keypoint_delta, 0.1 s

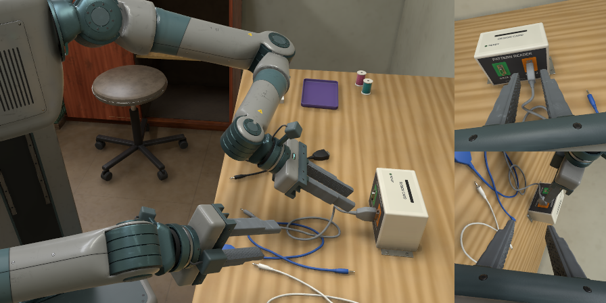R 60 612 562, 74 46 49, 43 -88 17, 52. L 247 667 731, 85 52 -11, -13 1 -99, 34. Camera 767, 0 60 80, 100 0 0

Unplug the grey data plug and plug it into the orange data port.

R500500500 L485467501501501501500501501
